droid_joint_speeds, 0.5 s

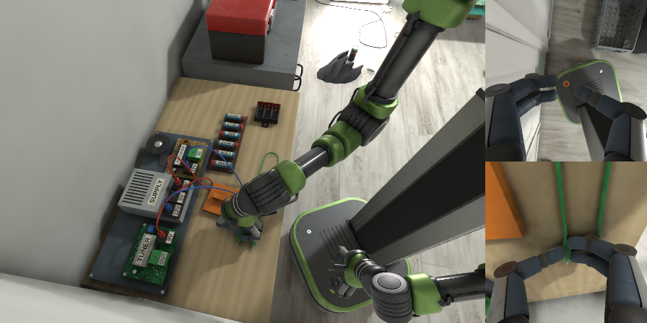R joints -22 2 102 156 75 60, 512 -64 851, 5 21 -98, -84 54 7, 3, tips 0 -9 126, 12 10 130, -12 11 131. L joints -11 -29 109 43 -81 62, 281 99 742, 23 -11 -97, -43 -90 0, 21, tips 0 19 130, 12 -19 130, -12 -19 130. Torso joints 660. Base. Camera 550 135 1585, -13 -50 -86, -95 30 -3

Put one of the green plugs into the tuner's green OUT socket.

[-0.02, 0.03, 0.12, -0.01, 0.12, -0.10, 1.00, 0.000, 0.000, 0.001, 0.000, -0.002, 0.001, 0.000, 0.000, 0.000, 0.00, 0.00, 0.00, 0.00, 0.00, 0.00, 0.83, 0.000, 0.000, 0.000, 0.000, 0.000, 0.000, 0.000, 0.000, 0.000, 0.000, 0.000, 0.000, 0.000]
